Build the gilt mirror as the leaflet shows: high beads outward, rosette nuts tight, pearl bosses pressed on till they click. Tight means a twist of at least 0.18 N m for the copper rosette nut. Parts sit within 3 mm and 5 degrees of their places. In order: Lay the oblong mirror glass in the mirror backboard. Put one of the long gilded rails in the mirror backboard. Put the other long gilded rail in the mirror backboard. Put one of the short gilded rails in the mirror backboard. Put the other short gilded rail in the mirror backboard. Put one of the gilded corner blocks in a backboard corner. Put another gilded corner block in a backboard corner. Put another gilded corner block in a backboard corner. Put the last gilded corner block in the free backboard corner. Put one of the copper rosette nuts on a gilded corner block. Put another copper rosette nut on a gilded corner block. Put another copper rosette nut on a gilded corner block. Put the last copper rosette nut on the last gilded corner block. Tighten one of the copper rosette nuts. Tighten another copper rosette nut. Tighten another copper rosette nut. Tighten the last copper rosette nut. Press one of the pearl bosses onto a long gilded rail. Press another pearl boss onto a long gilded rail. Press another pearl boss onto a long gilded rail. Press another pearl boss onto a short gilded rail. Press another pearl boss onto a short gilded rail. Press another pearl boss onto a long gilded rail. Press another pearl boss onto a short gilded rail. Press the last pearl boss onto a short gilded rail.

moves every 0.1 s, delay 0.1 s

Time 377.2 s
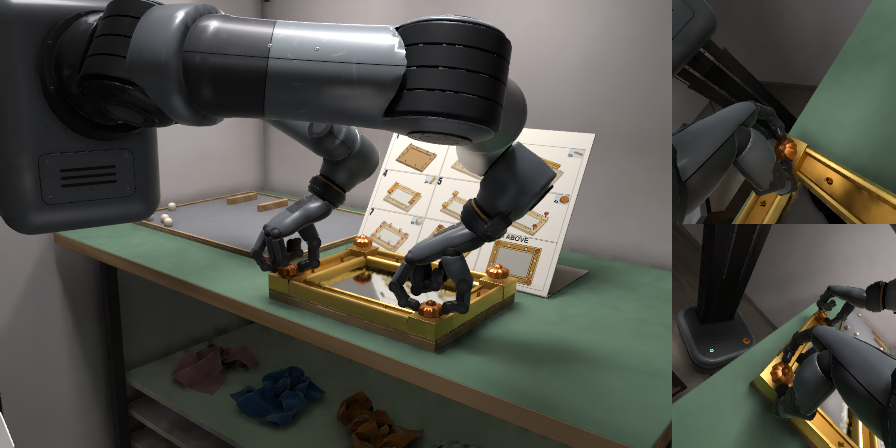C514 R535583467500600500416500555016t515524608i526568608m506545564r487542557e521502384 L481585510500600501597499526017t517477608i526431608m506455564r487458557e441505560

R502502498500551500500 L497501500501551500500
R501501499500531500500e489484484 L498501500501531500500
R500501500501510500500 L499501499500511501500
hold
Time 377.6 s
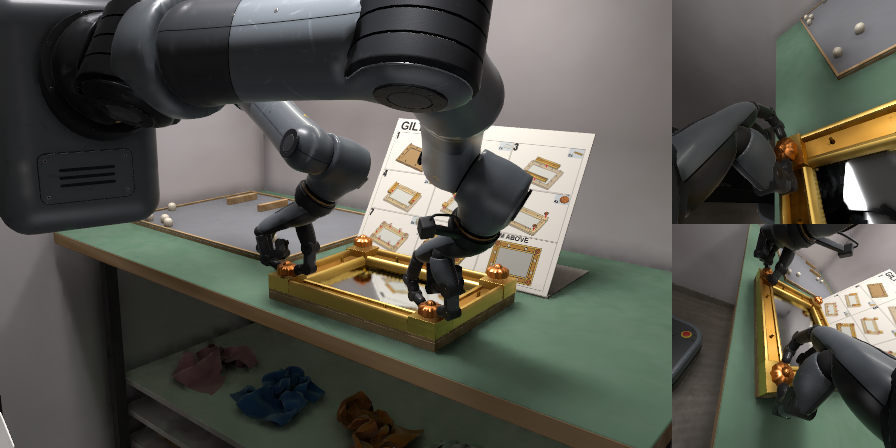C514 R535583467500600501471499596016t515524607i526568609m506545564r487542557e514494372 L480585510501600502591500458017t517477608i526431608m506455564r487458557e448503554

L499500499500500500500
R500500500500500500500 L500500500500500500500
hold
hold
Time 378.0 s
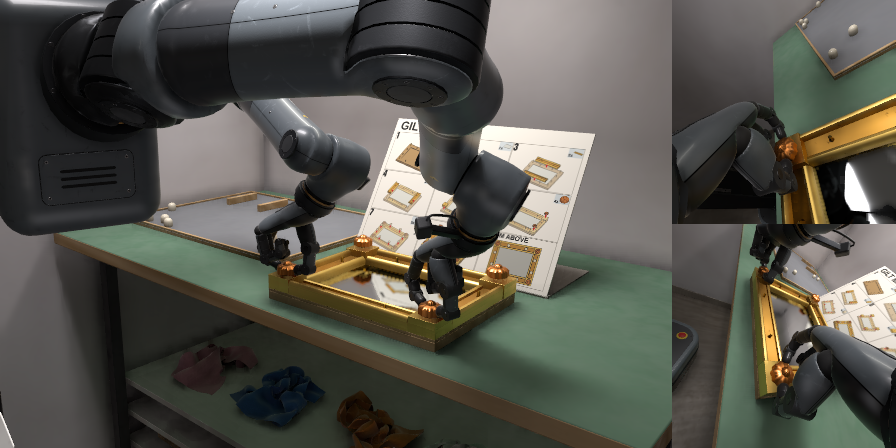C514 R535583467499600501471499596016t516524607i526568609m506545564r487542557e514494372 L480584510500600501590501457017t517476608i526431609m506455564r487458557e448503554

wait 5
Rt505516495i499486494r500501500 Lr500499499
Rt502508497i499493497 Lt501492497i499507497
R500501501t500499500i500499500r500499500 L499500499t500501500i500501500r500501500
R500502501500500499500i500501500r500499500 Li500499500r500501501
Rt500498500i500502500 Lt500502500i500498500
R500501500t500498500i500502500 Lt500502500i500498500
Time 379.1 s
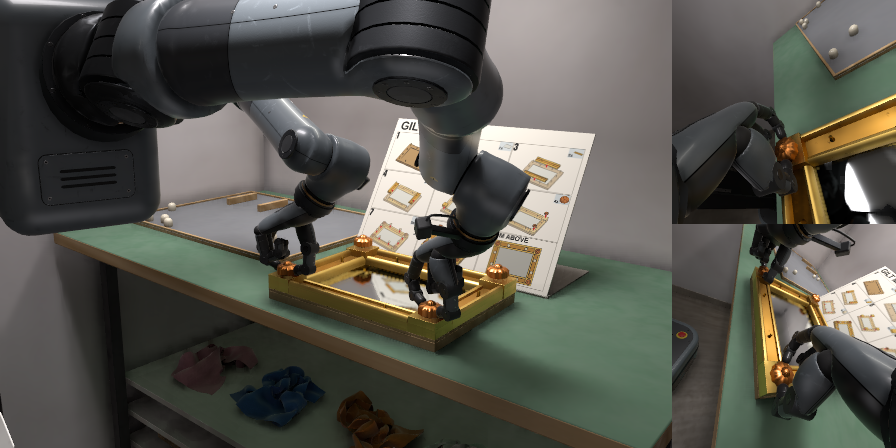C514 R536583467500600501471499596018t516523608i526569609m506545564r487542557e514494372 L480584510500600502590501457018t517478608i526430609m506455564r487458557e448503554

Rt500496500i500503500 Lt500504500i500497500
Rt501494501i501505500m500499505r500499504 Lt500504500i500496500
Rt501496500i500504500m500500506r500498506 Lm500501502r500500502
Rt501499500m500500506r500498506 Lm500500506r500501505
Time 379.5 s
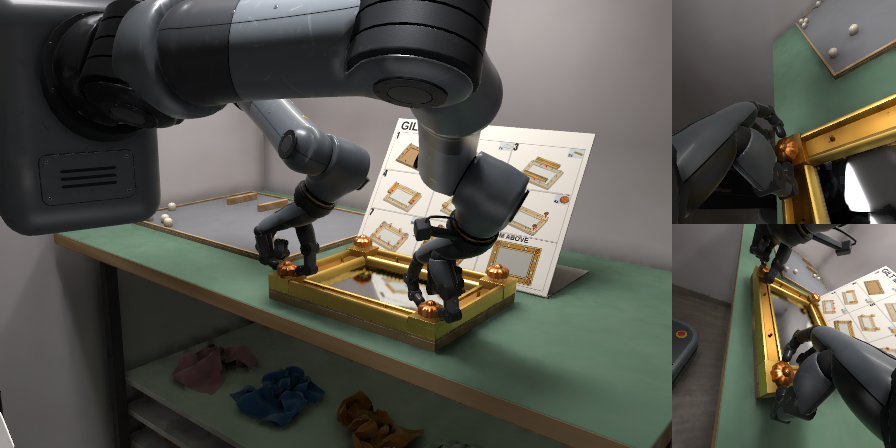C514 R536584467500600501471499596024t516519608i526573609m506544565r487542558e514494372 L480585510500600502590501457024t516481608i526426609m506455564r487458557e448503554

Rm500500506r500500506 Lt501500500m500501507r500502506
R500499500500493500500t501501500 L500500500500493500500m500501507r500501506
R500498500500482500500m500500503 L501499500500482500500m500500505r500500504
R499499501500468500500m500500502r500500501 L501498500500467500500r500500503
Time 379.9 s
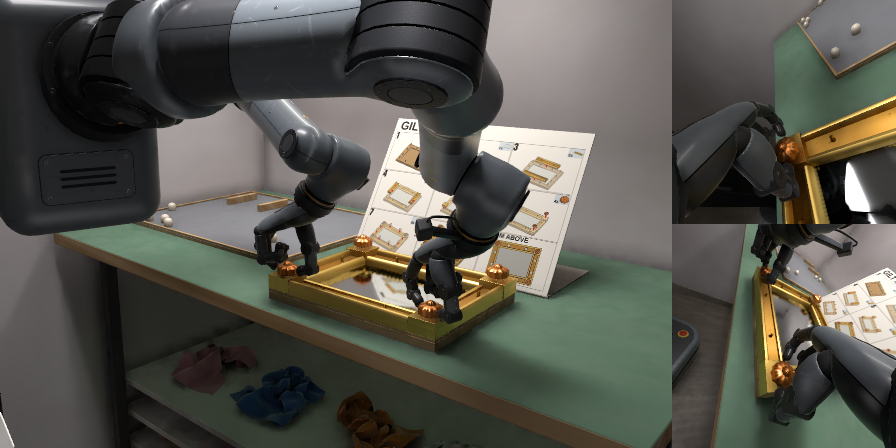C514 R536583467500600501467499594026t517517608i527575609m506544573r487540565e515494373 L480584510500600502592500461025t517482608i527425609m506457571r487460564e447503554

R498499502500454500500 L502499500500454500500e486504513
R498499503499446501500 L502500500500446500500m500500501
R497499502499443501500e518516544 L502500500499444500500e474502521
R497499501499443500500 L502499502499444500500
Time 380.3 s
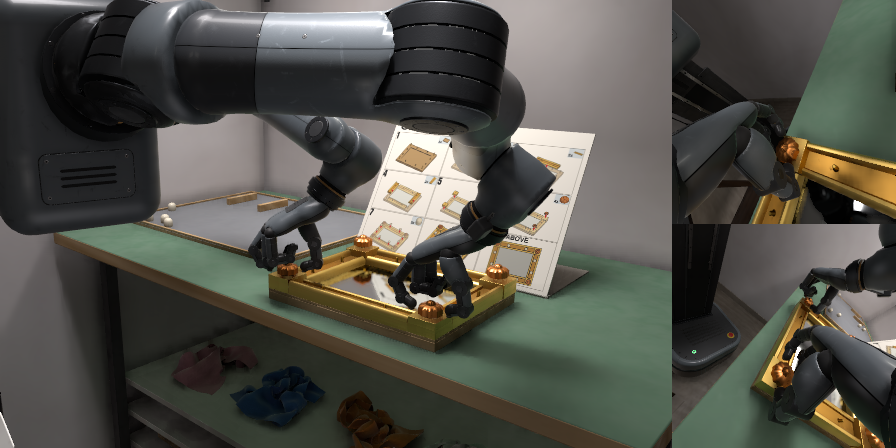C514 R535583467500600501417500556025t517518608i527575609m506544575r487540566e521501384 L481584510500600502597500525026t517482608i527425609m506456574r487460566e441505560

R497498500499444500500 L502499502499444500500e463496524
R497499499499444500500e508504540 L501500501499444500500
R498500498499444499500 L501500501500444500500
R499500498499445499500 L500501502500445499500
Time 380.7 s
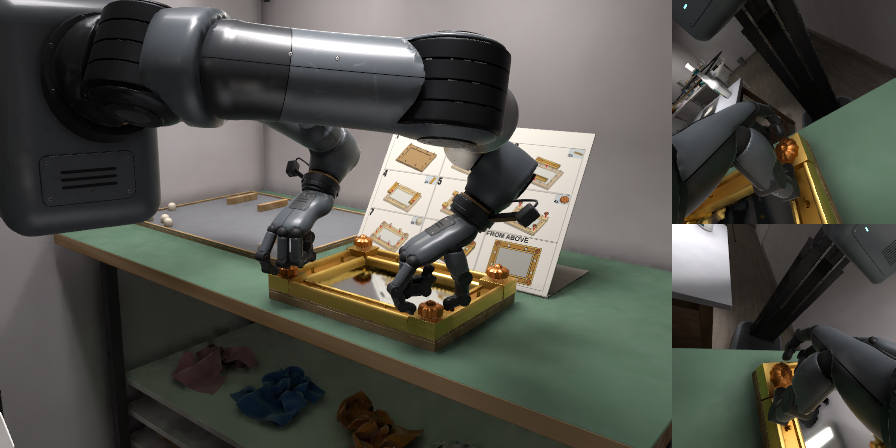C514 R533583467500600501404500473025t517518608i527575609m506544575r487540566e526505401 L482584510500600501545499589026t517482608i527425609m506456575r487460566e426504570

R499501498499447499500 L499502502500447499500e459484513
R499502499499458499500 L499501501499458499500
R499501499499479499500 L500500499498479499500
L500500499499495499500
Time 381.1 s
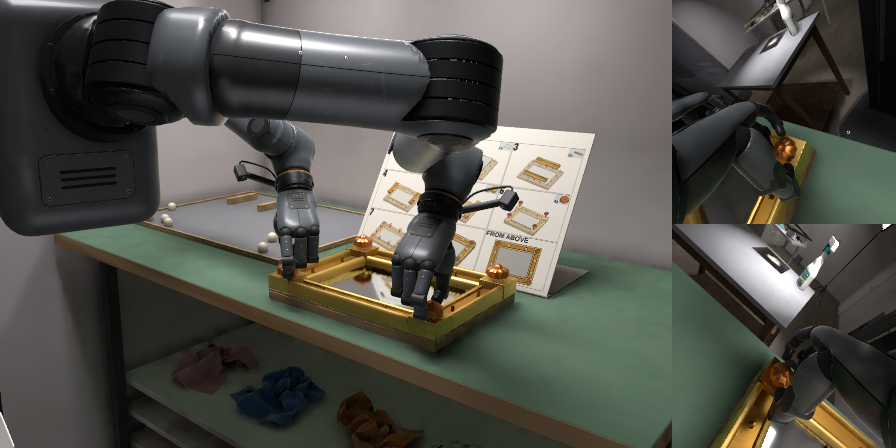C514 R533584467501600500448500414025t517518608i527575609m506544575r487540566e527506409 L482585512500600501470499596026t517482608i527425609m506456575r487460566e410498576

hold
hold
R500500500t500505500i500495500 Lt500495500i500505500
Rt500511500i499490500 Lt500489500i499510500
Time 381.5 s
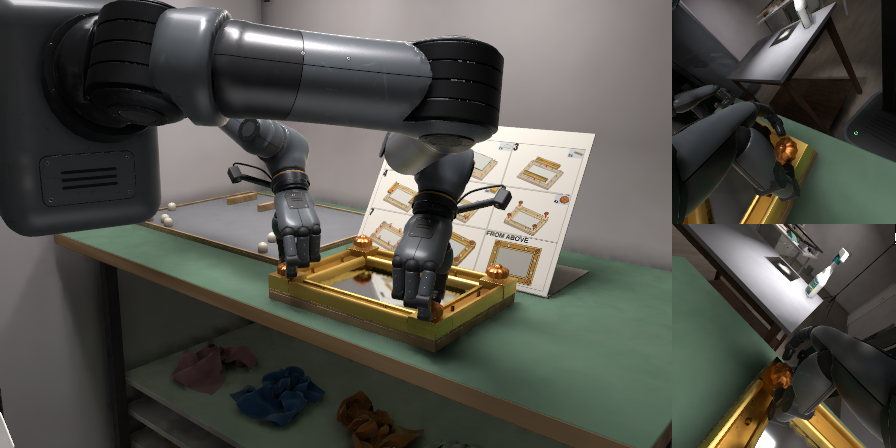C514 R533584466501600499452500412025t517518608i527575609m506544575r487540566e527506410 L482585511500600500466500594026t517482608i527425609m506456575r487460566e409498576

Rt500502499i500498499 Lt500498499i500502499
R501500500500502500500t501505498i500496498m500500498r500500498 L500500499500502500500t501494498i500504498m500500498r500499498
R500500500500511500500t501511496i499491495m500500497r500500497 L500500498500511500500t501488496i499509495m500500497r500500497
R500500500500523500500t502516495i499487494m500500497e500498497 L500500498500523500500t502484495i499513494m500500497r500500497
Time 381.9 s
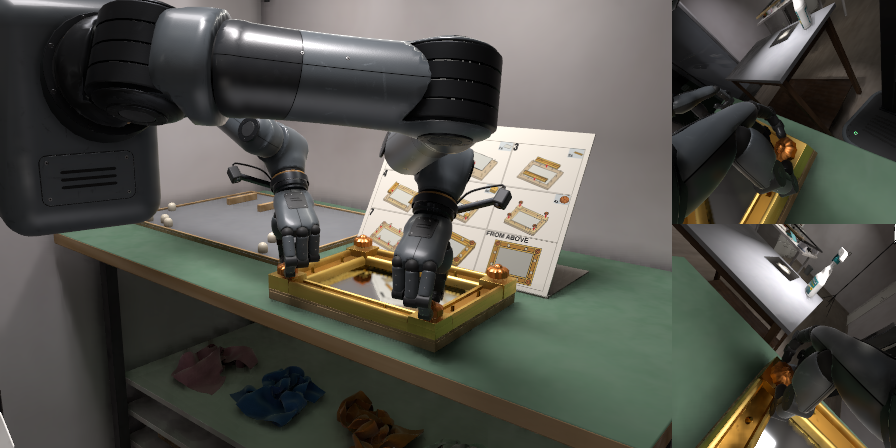C514 R533584467501600499451500413018t517522607i526570608m506544575r487540566e527506410 L482585511501600500467501595018t517478607i526430608m506456574r487460566e409498576

R501500500501538500500t501513496i499490496m500500497r500500497 L500499497500539500500m500500497r500500497
R501500501501550500500t502517495i499486495m500500497r500500497 L500499496500551500500t502483494i499515494m500500497r500500497e540514487
R501500501500555500500t503517494i499485494m500500497 L500499496500555500500m500500497r500500497e545512482
R502501501500556500500t503518494i499484493m500500497r500500497 L499499496500557500500m500500497r500500497e546507478
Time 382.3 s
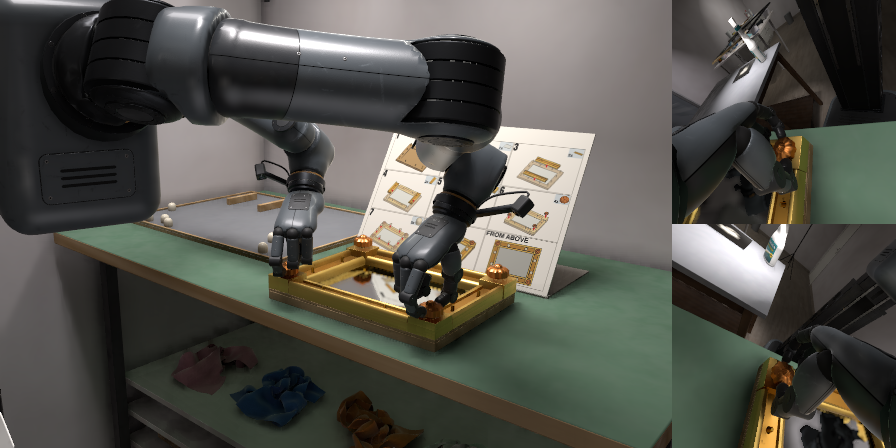C514 R533584467501600499413501451016t516524608i526569608m506544570r487540562e526506405 L482585511500600500521500598016t517476607i526431608m506456570r487460562e420503573

R502501500501556500500m500500497 L498500496501557500500m500500497e544505475
R502501500501556500500 L498500497501556500500m500500497r500499498e538504475
R502501499501556500500m500500497r500501498 L498500497501557500500
R502501499501556500500e483483459 L497500498501556500500m500499498r500499498e528498477
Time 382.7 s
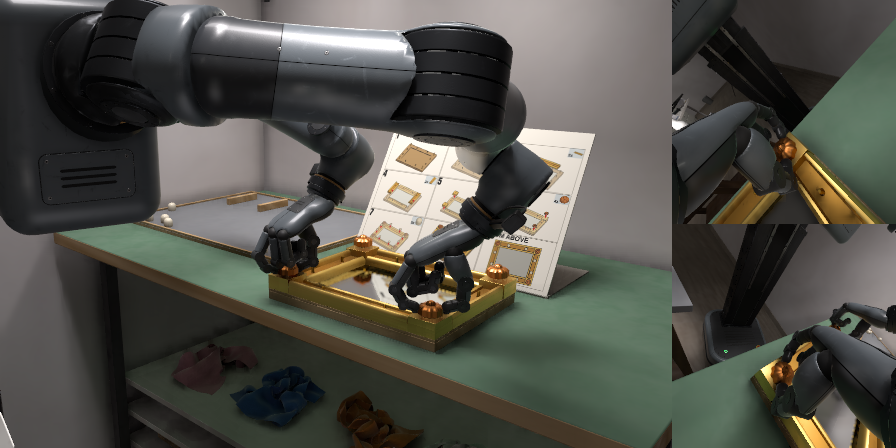C514 R535583467500600499406500534016t517524608i526569608m506544567r487540559e523503390 L481585510500600501588499548016t517476608i526432608m506456566r487459559e437505563

R502501499501553499500 L497500498501553500500
R502502498500549499500m500501498r500501499 L498500499501550500500e516494485
R501501499501534500500 L498500499500535500500m500500499r500499499
L499500499500515500500
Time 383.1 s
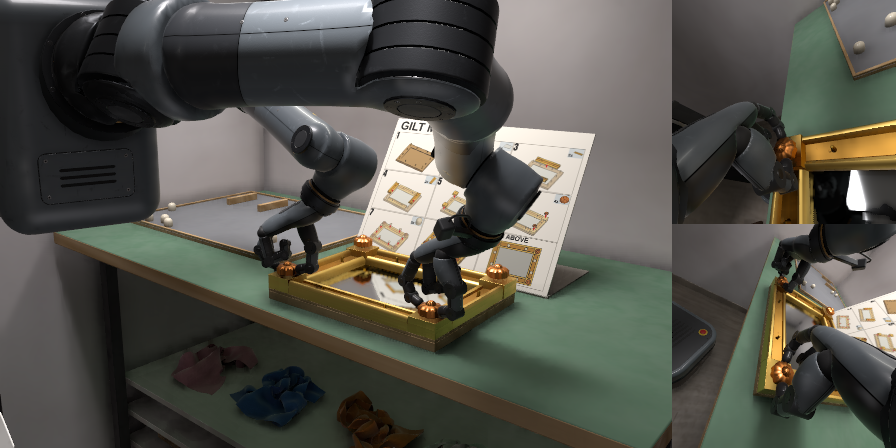C514 R535583467500600500460500592016t517524608i526569608m506544564r487542557e516495374 L481585510501600502595500469016t517476608i526432608m506455564r487458557e447504555

hold
R500501501500500499500
hold
hold
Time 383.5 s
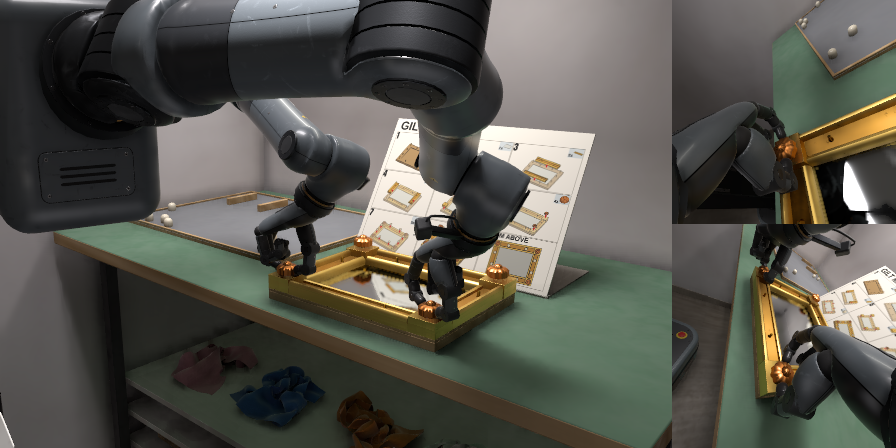C514 R536583467500600501472499596017t517524608i526569608m506545563r487542557e514494372 L480585510501600502590500457016t517476608i526431608m506455563r486457556e448503554

R500500500500500500500 L500500500
hold
hold
hold
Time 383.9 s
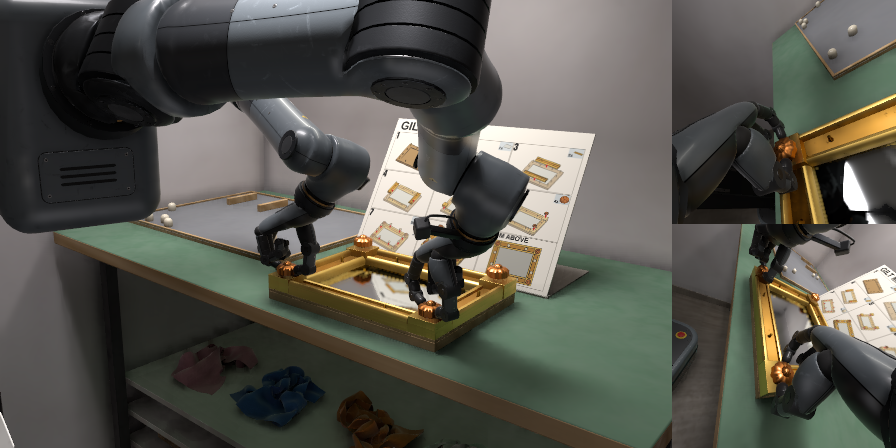C514 R536583467500600501472499596016t517524608i526569608m506545563r487542557e514494372 L481585510501600502590500457016t517476608i526431608m506455563r486457556e447503554

hold
Rt501509497i499491497 Lt501491497i499508497
R500501501t499500500i500499500 Lt501500500i500501500
R500501501500499500500t500499500i500501500 Lt500501500i500499500
Rt500498500i500502500 Lt500502500i500498500
Rt500498500i500503500 Lt499502500i500498500
Rt500497501i500503500 Lt499503500i500498500
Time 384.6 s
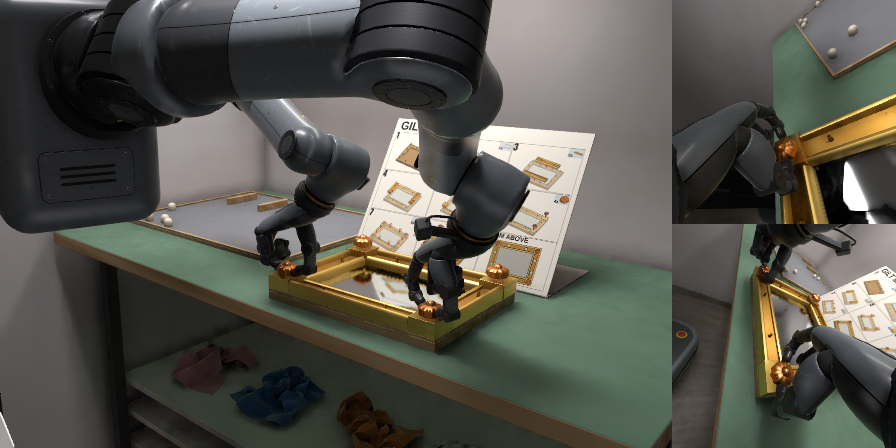C514 R536584467500600501471499596019t516522608i526571609m506545563r487542557e514494372 L481585510501600502590500457019t517478608i526429609m506455563r486457556e447503554

Rt500496501i500503500 Lt500504500i500496500m500501504r500501504
R500500500t500497500m500500501r500500501 Lm500500506r500501505
Rt501498499i500502500m500499505r500499505 Lm500500506r500500506
Rm500498507r500499505 Lm500500506r500501506
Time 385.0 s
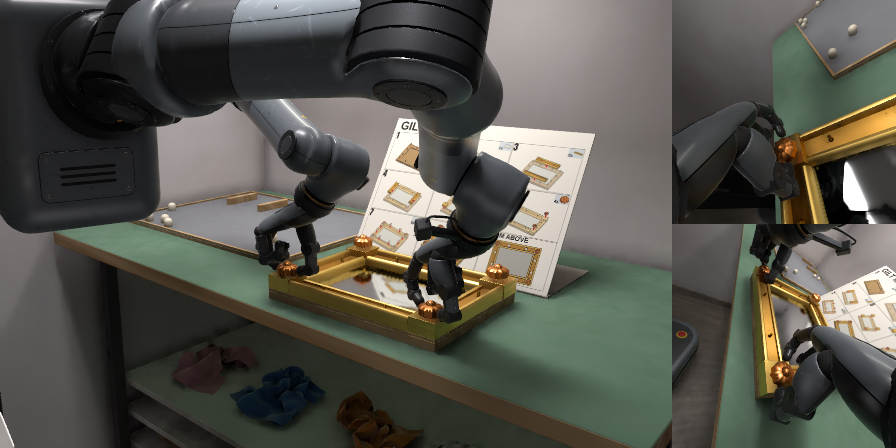C514 R536584467500600501471499596025t516518608i526574609m506545564r487542557e514494372 L480585510501600502590500457025t517482608i527425609m506456568r487458560e447503554

R500499500500494500500m500499508r500499505 L500499500500494500500m500500505
R500499500500483500500m500500506r500499505 L500498499500483500500m500500504r500501503
R499499501500469500500m500501504r500499504 L500498499500469500500
R498498502500455500500 L502499499500455500500r500500501e487504512
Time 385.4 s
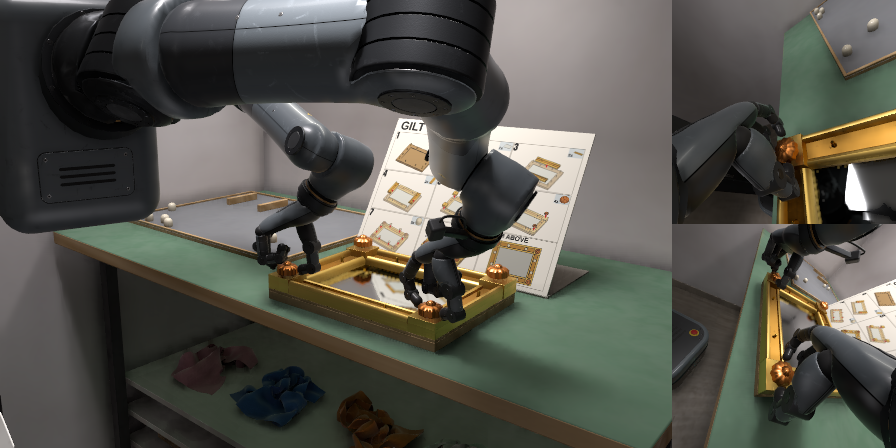C514 R536583467500600501454499589025t517518608i527575609m506544573r487540565e515496374 L480584510501600502597500474025t517482608i527425609m506456574r487459566e447504555

R498498503500447500500m500500501r500500501 L503500500499447500500
R498499502499444500500m500500501r500500501e518515543 L502499501499444500500e475503520
R497500501499444500500 L501499501499444500500
R497499500499444500500 L502499501499444500500e463497524
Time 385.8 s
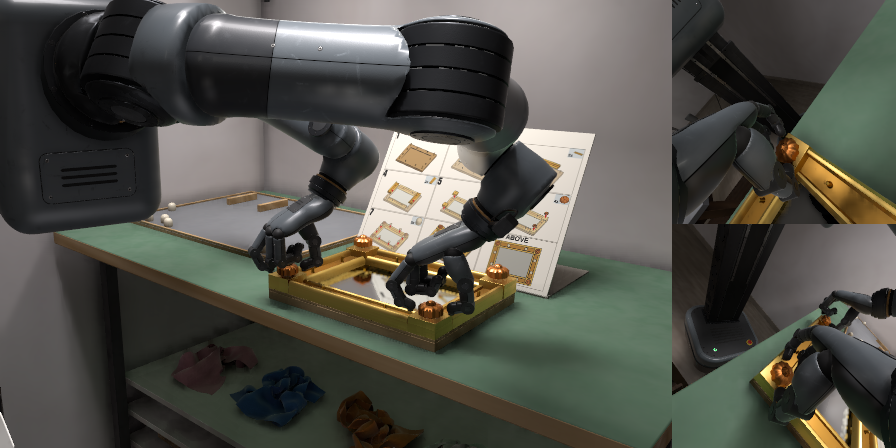C514 R535583467500600501404500528025t517518608i527575609m506544575r487540566e522503388 L482584510500600502585499552025t517482608i527425609m506456575r487459566e438506562

R497499499499444500500 L501500501499444500500
R498499498499443500500e505502535 L501500502499444500500e455493522
R498501498498444499500 L501501502499444499500
R498502499499445498500 L500502503500445499500e458482515
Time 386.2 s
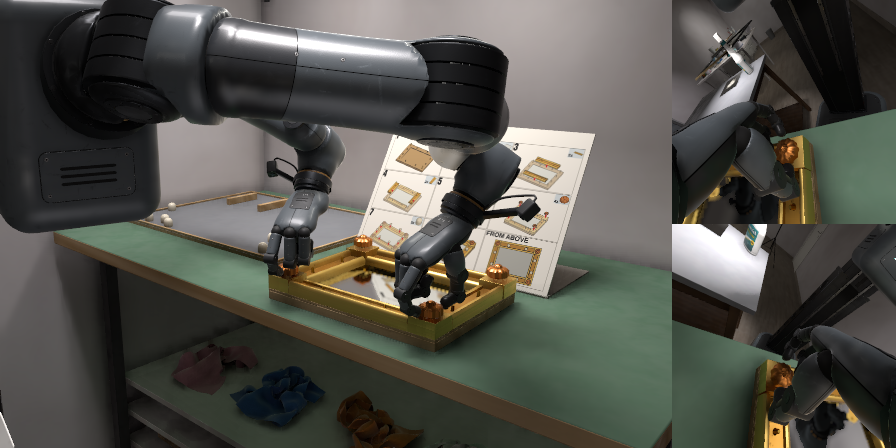C514 R533583467500600501416500446025t517518608i527575609m506544575r487540567e526506404 L482584511499600501516499599025t517482608i527425609m506456575r487459566e421504572

R499502499499456499500 L499502501499457499500e471480508
R500500499499478499500 L499500499499479499500
L500500498
hold
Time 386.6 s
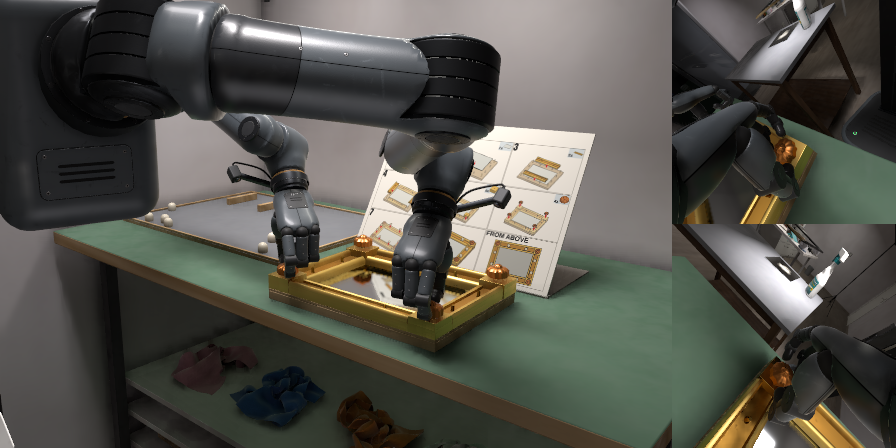C514 R533584467501600499453500412025t517518608i527575609m506544575r487540567e526506410 L482585511500600500466500594025t517482608i527425609m506456575r487459566e409497576

hold
Rt500505500i499495500 Lt500494499i499505500
Rt500511500i499490500 L499499500t500489499i499510500
Rt500502500i500499500 Lt500498500i500501500
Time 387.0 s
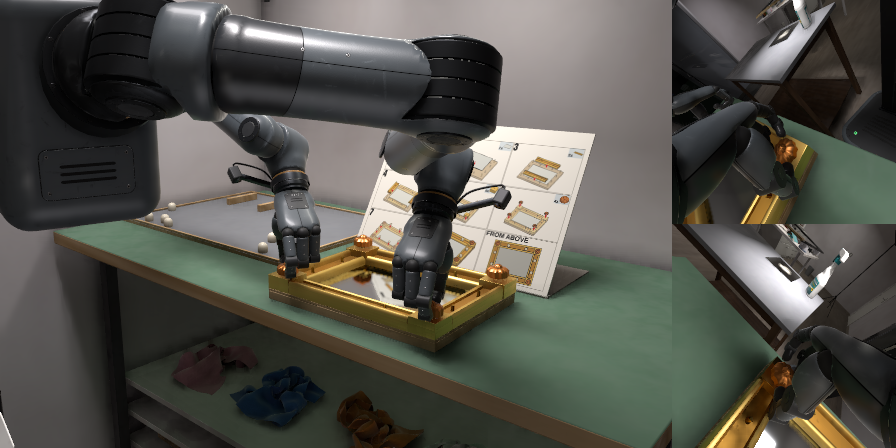C514 R533584467501600499453500412022t517520608i526572609m506544575r487540567e526506410 L482585511500600500467500594021t517480608i526428609m506456575r487459566e409497576

R500501499500502500500t501506498i500496498m500500498r500500498 L500500500500501500500t501495498i500503498m500500498r500500498
R500501499500512500500t502512496i500490495m500500497r500500497 L500500499500511500500t502489496i500509495m500500497r500500497
R500500500500524500500t502516495i499486494m500500497r500500497 L500500498500524500500t502484495i499513494m500500497
R501500501501538500500m500500497r500500497 L500499497500538500500m500500497r500500497e529510492
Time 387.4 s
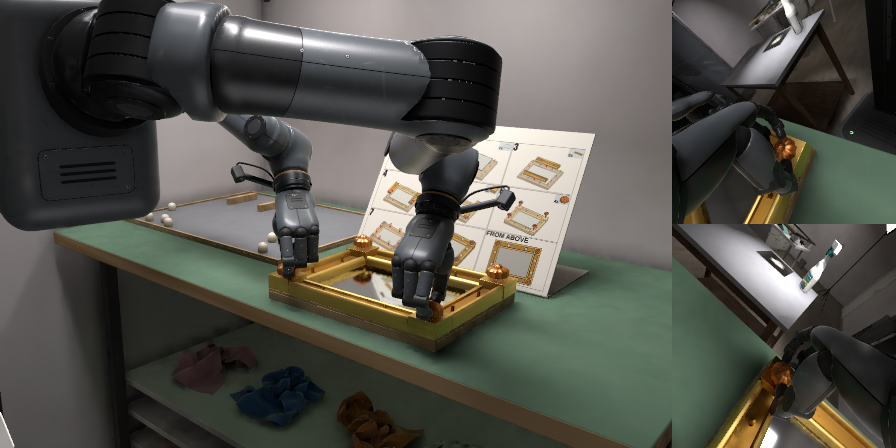C514 R533584467502600499442500419017t517523608i526569608m506544572r487540564e526506410 L482585512501600500478500598017t517476607i526431608m506456572r487459564e410498576

R501500501501550500500t503518494i499485494m500500497r500500497e499499482 L500499496500550500500t503483494i499515494m500500497r500500497
R501500501501555500500m500500497r500500497 L500499496500556500500t503483494m500500497
R502500501501556500500m500500497r500500497 L499499496500557500500m500500497r500500497
R502500500501556500500m500500497r500500497e493493464 L499500496500556500500m500500497e541506477
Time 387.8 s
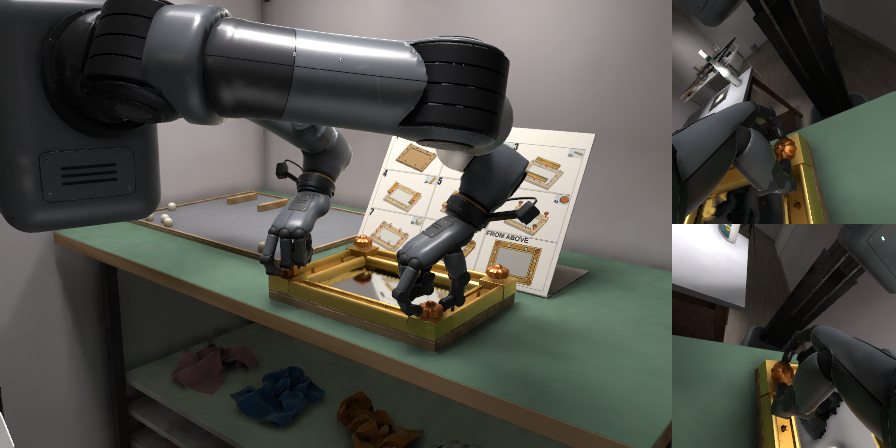C514 R534584467501600499402501481016t516524608i526570608m506544569r487540561e526506402 L482585511500600500551500586016t516476607i526431608m506456569r487459561e425503570

R502501500501556500500 L498500497501556500500e539500475
R502501500501556500500i499484493m500500497r500501498 L498500497501557500500m500500497r500499498
R502501499501555500500 L498500498501557500500e528498477
R502501499500554500500 L497500498501555500500
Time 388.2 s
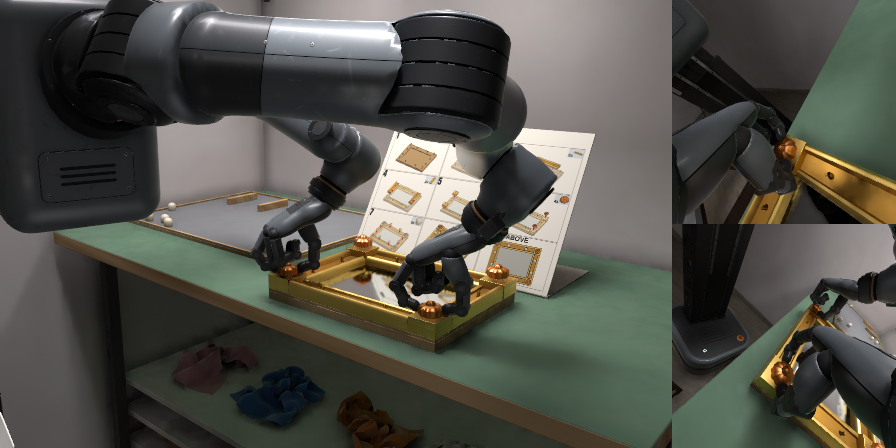C514 R535584467500600500429500570016t517524608i526570608m506544565r487541557e519500380 L481585510500600501600500506016t516476608i526431608m506456565r487458558e443505558

R502501499500551500500m500501499r500501499e483477471 L497500499501552500500m500499499r500499499e517491485
R501500499501533499500 L498500499501534500500
R500500500
hold
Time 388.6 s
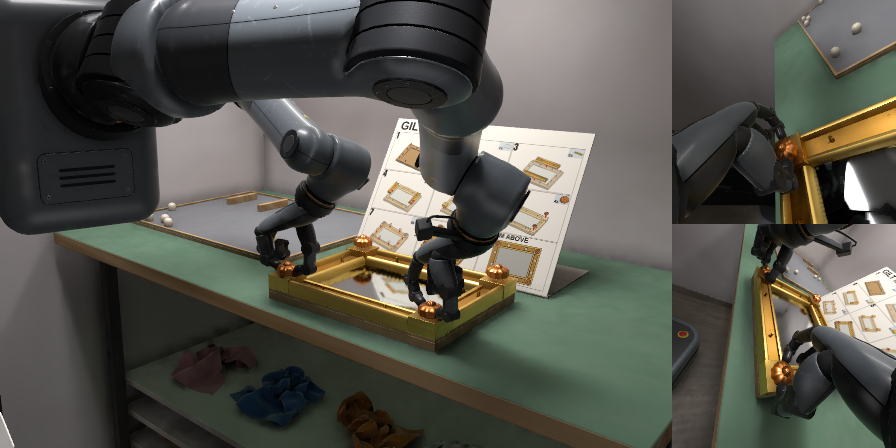C514 R536584467500600501472499596017t516524608i526569608m506545564r487542557e514494372 L480585510500600502591500458017t518476608i526431608m506455564r486458557e448502554

R500500501500500500500
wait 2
Rt503514495i499487495r500501500 Lt501486495i499513495
Rt501505498i500495498 Lt500494498i499505498
Rt500499500i500501500r500499500 Lt500501500i500499500
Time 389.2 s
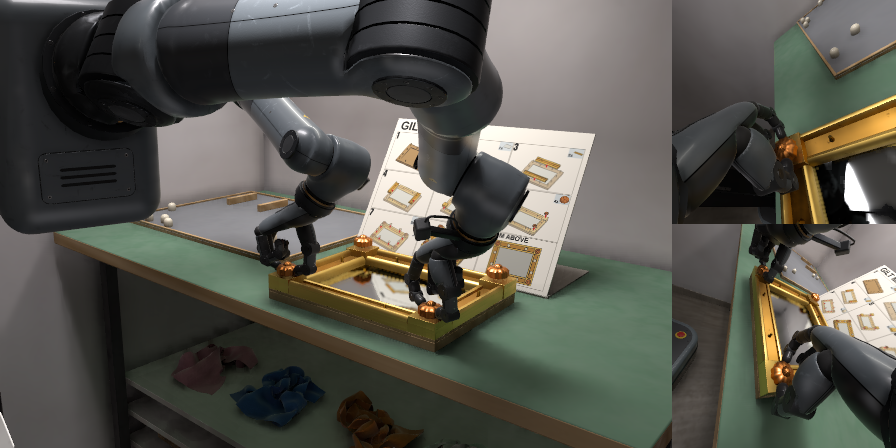C514 R536584467500600501472499596017t516524608i526569608m506545564r486542556e514494372 L480585510500600502591500458017t518476608i526431608m506455564r486458557e448502554

Rt500499500r500499500 Lt500501500
Rt500498500i500502500 Lt500502500i500498500
Rt500498500i500502500 Lt500503500i500498500
Rt500496501i500504500 Lt499505501i500496500m500500501r500500501
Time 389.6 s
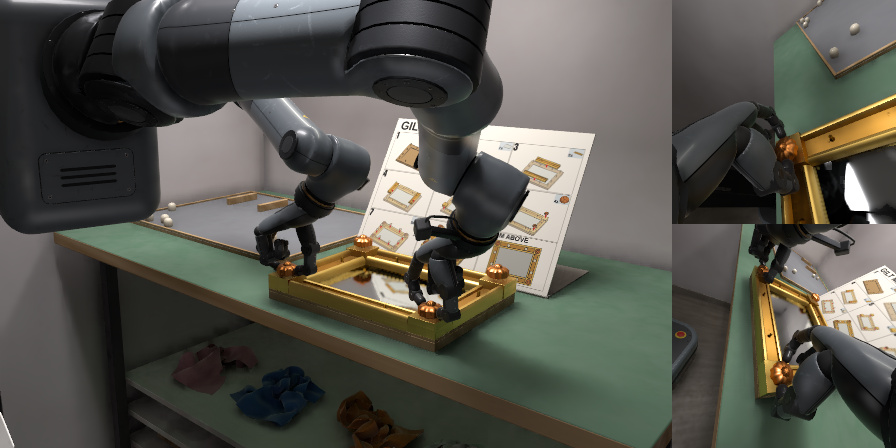C514 R536583467500600501472499596020t516522608i526571608m506545564r487542557e514494372 L480585510500600502591500458020t518478608i526429609m506455564r486458557e448502554

Ri500503500 L500500501500501500500t499504500m500501505r500501505
Rt500498500m500500501r500500501 Lm500502507r500502506
Rt501499499m500499505r500499505 Lm500501508r500502507
R500500500500498500500m500498507r500499505 L500499500500498499500m500500506r500501505
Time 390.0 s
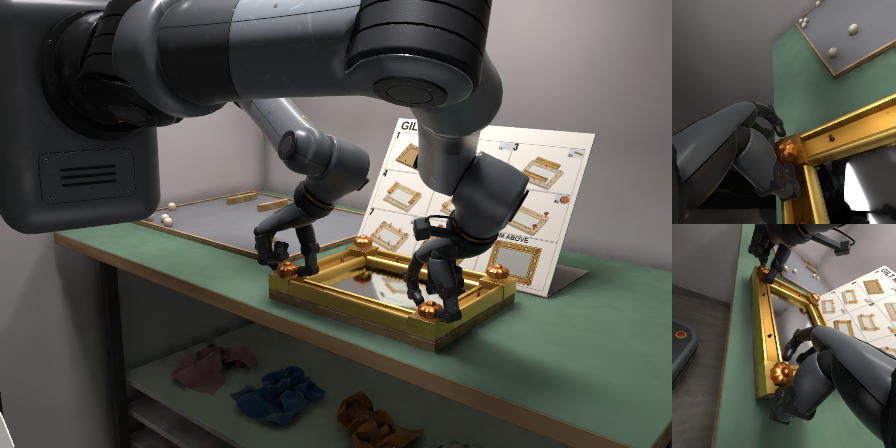C514 R536584467500600501472499596025t516518609i527574608m506545564r487542557e514494372 L480585510500600502590501457026t517483608i527425609m506456569r487459562e448502554

R500500500500490500500m500499507r500499506 L501498499500489500500
R500499501500478500500m500500506r500499505 L501498499500478500500m500500502
R499498502500463500500r500500504 L501499500500464500500r500500501
R498498502500451500500i500501501e518516534 L502500501500451500500e483506515
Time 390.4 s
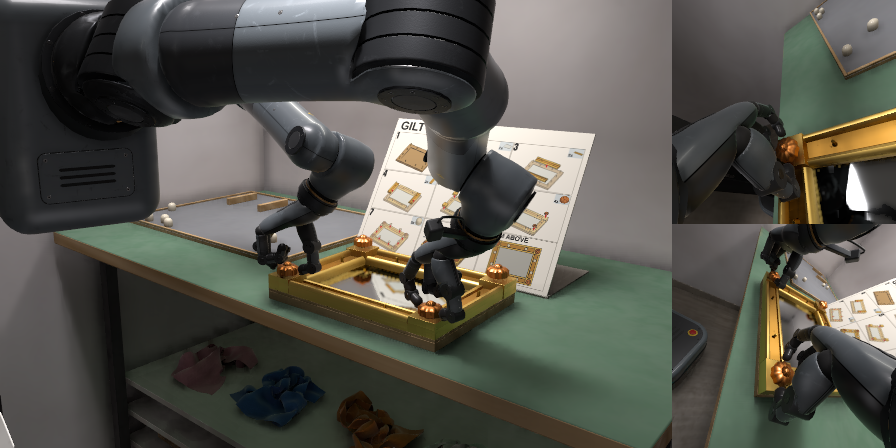C514 R536583467500600501456499590025t517518608i527574608m506544572r487540564e516496375 L480584510501600502596500473026t517483608i527425609m506456574r487460566e447503555

R497499502499445501500m500500501 L502500501499445500500
R497499502499443500500r500500501 L502500501499444500500e472502522
R497500500499443500500e513512544 L502500501499444500500
R497499499499444500500 L501499501499444500500
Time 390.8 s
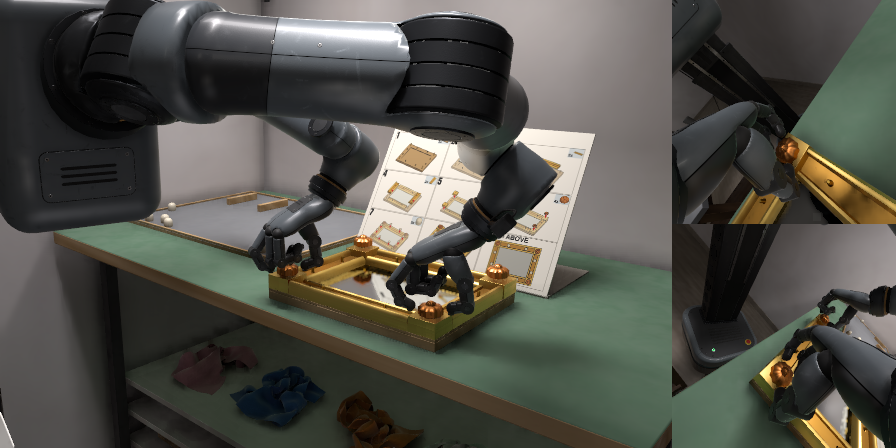C514 R534583468500600501405500531025t517518608i527575609m506544575r487540566e523503390 L481584510500600502586499550026t517483608i527425609m506456575r487460567e437505563

R497499498499444500500e506505537 L500499501499444500500e457493524
R498500498499444499500 L500500502499444500500
R499501499499446499500 L500501503499445500500e457486516
R499502498499448499500 L500503502500448499500
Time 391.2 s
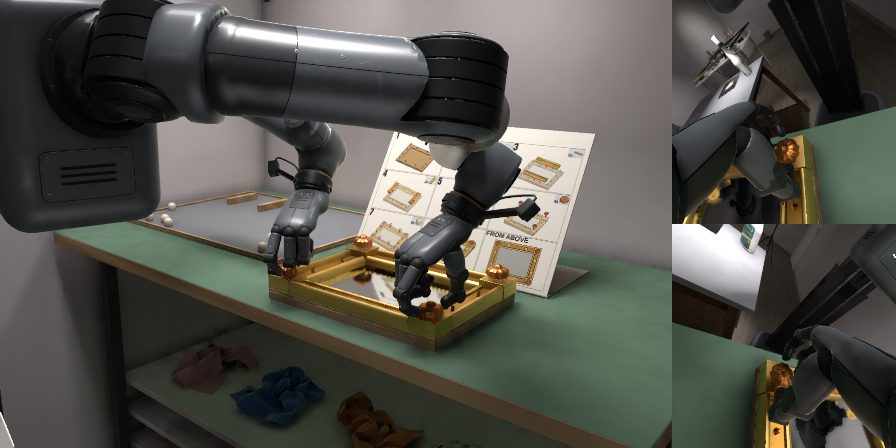C514 R533583467500600501415500448025t517518608i527575609m506544575r487540567e526506405 L482584511500600501518499598026t517483608i527425609m506456575r487460567e420502573

R499501498499464499500e501497511 L500501500499465499500
R499501499499485499500 L499499498498486499500
hold
hold
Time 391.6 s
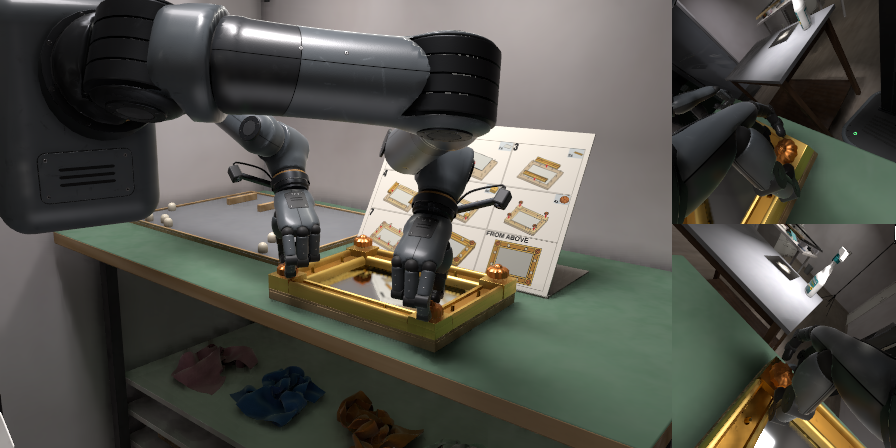C514 R533584467501600500453500412025t517518608i527575609m506544575r487540567e527505410 L482584511500600499466501594026t517483608i527425609m506456575r487460567e409498576

Rt501501500i500499500 Lt500498499i500501500
Rt500507500i499493500 Lt500493499i499506500
R500499500t500510500i499491500 Lt500490500i499509500
Rt501505499i500495498m500500499r500500499 Lt501496500i500504499m500500499r500500499
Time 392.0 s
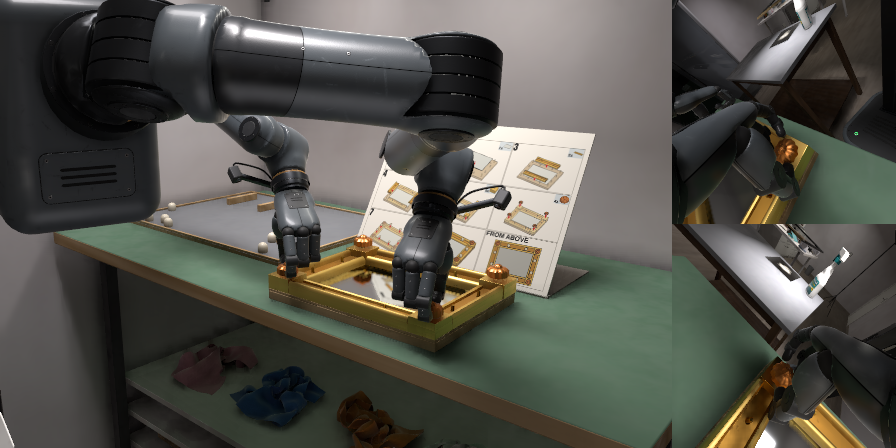C514 R533584466501600499453500412020t517521608i526571609m506544575r487540567e527505410 L482585511501600499467501594021t517480607i526429609m506456575r487460567e409498576

Rt501509497i499493496m500500497r500500497 Lt501491498i500506497m500500497r500500497
Rt502515494i499487492 Lt502485495i499512493
Rm500500497r500500497 L500500499m500500497r500500497
Rt502517494i499485494m500500497r500500497 Lt502482494i499515494m500500497r500500497
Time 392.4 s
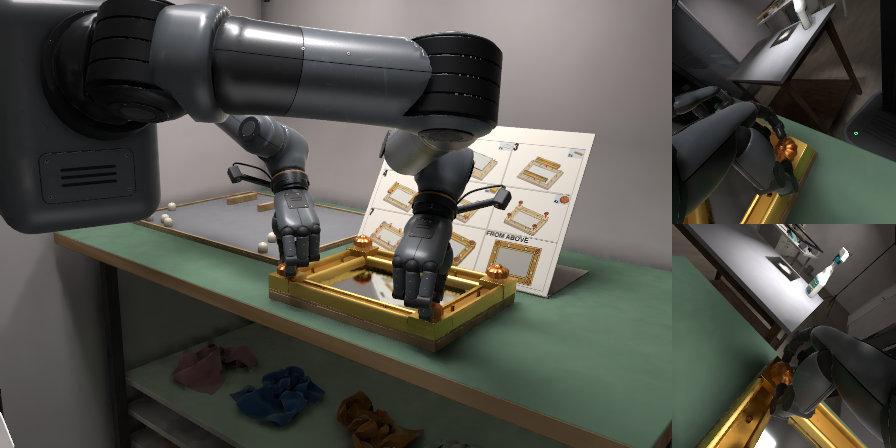C514 R533584467501600499453500412016t517524607i526569608m506544572r487540564e527505410 L482585511501600499467501594017t517477608i526431608m506456572r487460564e409498576

Rt503517494m500500497r500500497 Lm500500497r500500497
R499499499500508500500m500500497r500500497 L500500499501507500500m500500497r500500497
R499500500500519500500i499485493m500500497r500500497 L500501498501518500500m500500497r500500497
R500500500500532500500 L500501498500533500500e525508494
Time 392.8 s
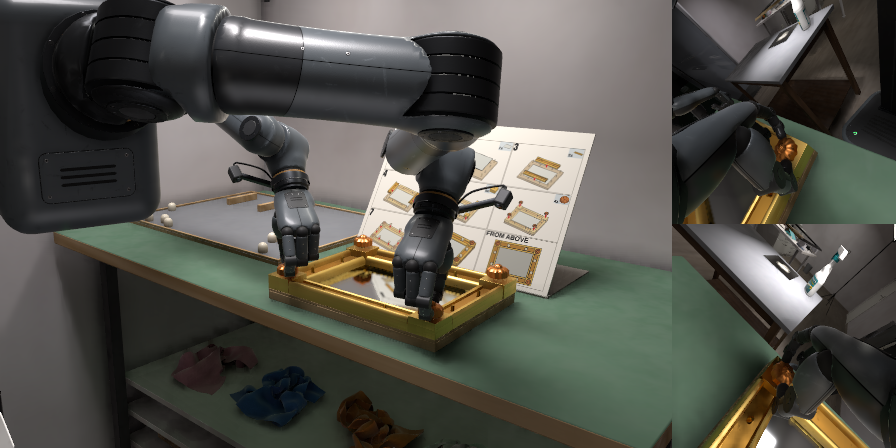C514 R533584467502600500448500414015t515524608i526568608m506544569r487540561e527505410 L482585511501600500470500596017t517477608i526431608m506456569r487460560e409498576

R500500501500545500500i499485493m500500497r500501498 L499501497500546500500m500500497r500499498
R501500501500552500500e498500479 L500500496500553500500
R501500501501554500500 L499500496500555500500
R501500501501554500500m500501498r500501499e495495468 L499500497500555500500m500499498r500499499
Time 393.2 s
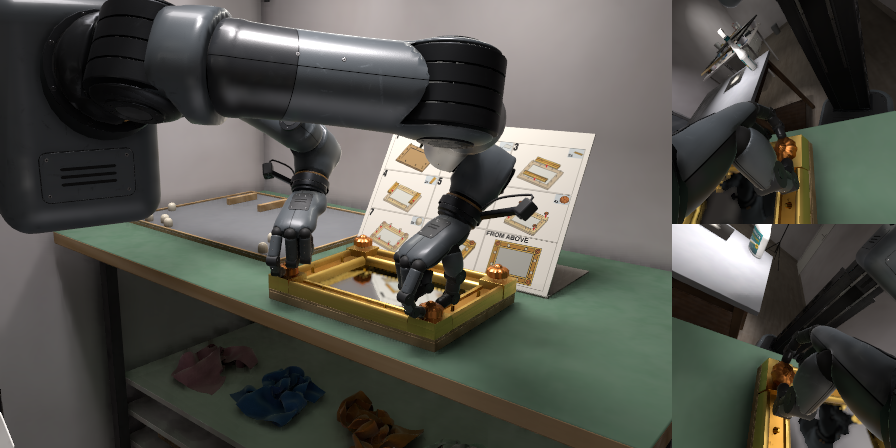C514 R534584467501600499408500461015t515525608i526568608m506544565r487541558e526506404 L482585511500600500532499595016t519477608i526431608m506456565r487459558e423503571

R502500501501553500500 L498500497500555500500
R502500501501537500500 L500501496500539501500e529501481
R501500500501516500500 L501500497501517501500t497481493i499516493r500499499
Rt509517494r500501499 L500500498
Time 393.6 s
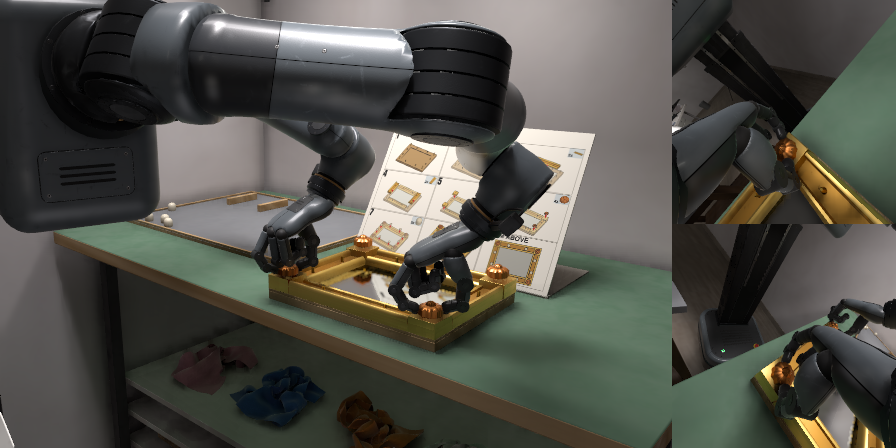C514 R534584467500600500405500532015t512525607i526569609m506545563r487542557e523504390 L481585510500600501587500550017t520477608i526432609m506455563r487458557e437505563

hold
hold
L500501499500507500500
L500501499500514500500
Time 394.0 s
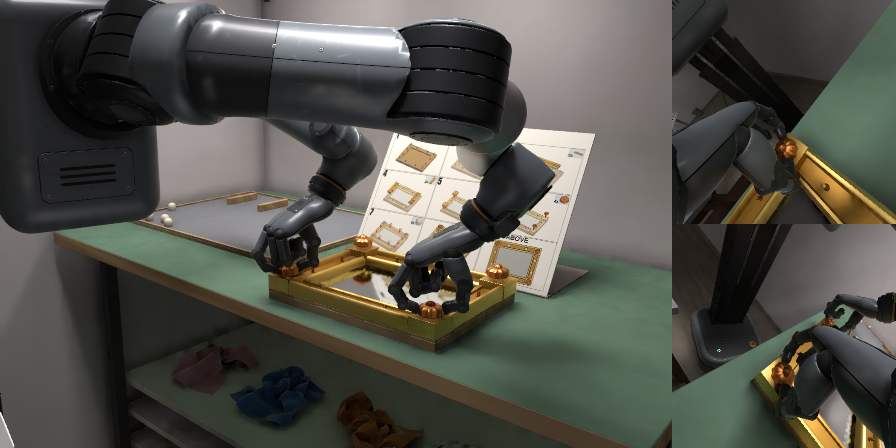C514 R534584467500600500406500534015t512525607i526569609m506545563r486543556e523503389 L481585510500600501588500547017t520477608i526432609m506455563r486457556e438505562

L499501499500518500500
L499501498500519500500
Rt511517493 L500501498500516500500
L500501497500511500500
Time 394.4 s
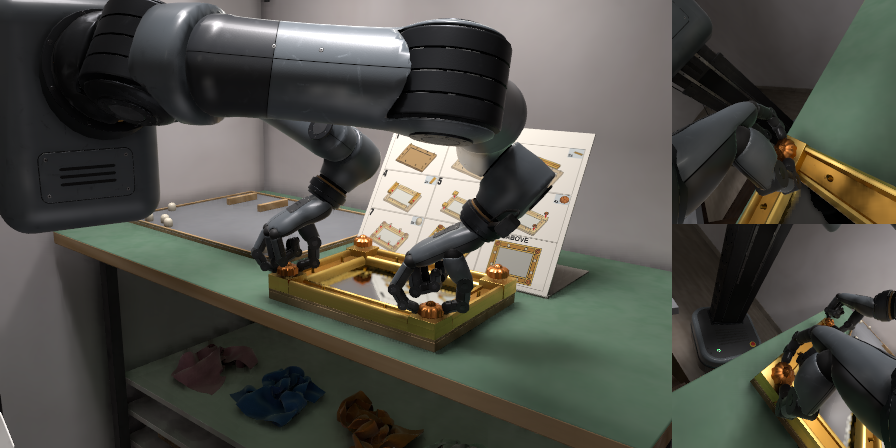C514 R534584467500600500406500534015t512525607i526569609m506545563r486543556e523503389 L481585511500600501596500527018t521477608i526431609m506455563r486457556e441505560

L500501497500508500500t495480492i499517491
L500501497500508500500
L499501496500508500500
L499500495500508500500
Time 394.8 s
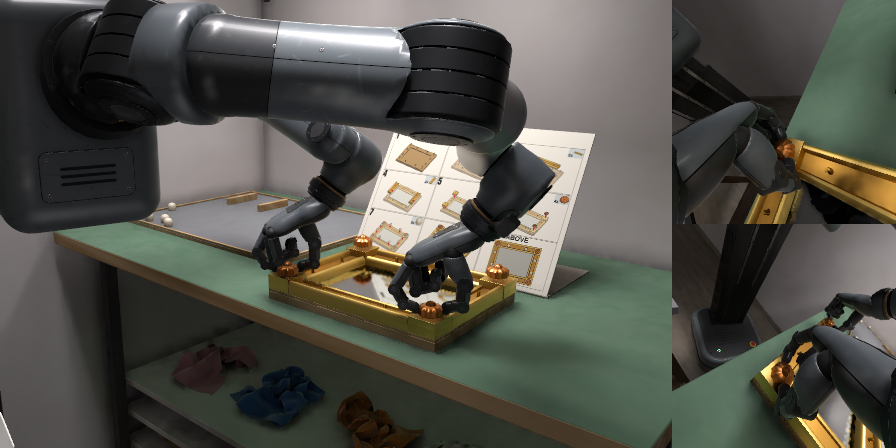C514 R534584467500600500406500534016t513525608i526569609m506545563r486543556e523504389 L481585511500600502599500516017t521477608i526431610m506455563r486457556e442505559

L499500495500511500500e507497494
L498500494500515500500e508497493
L498500494500518500500e508497493
L498500496500519500500
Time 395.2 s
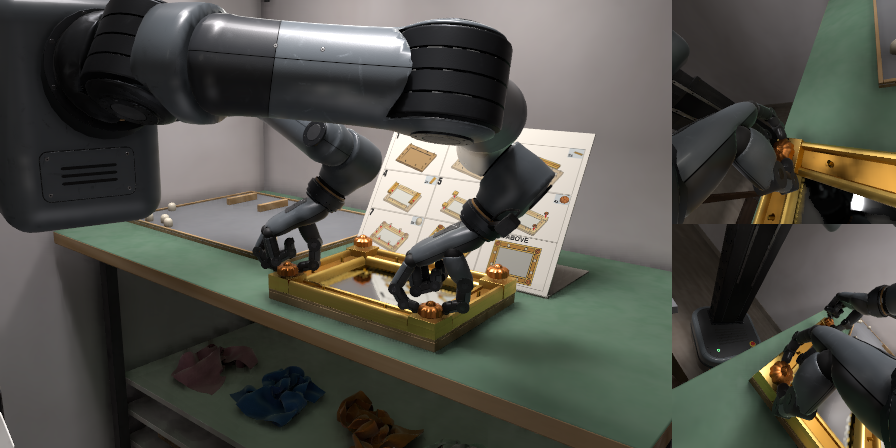C514 R535584468500600500406500534016t515524608i526569609m506545563r486543556e523503390 L481585511501600502600499501016t517476607i526432609m506455563r486457556e444504557

L498500497500513500500t500482494i499516492
L499500497500506501500
hold
hold
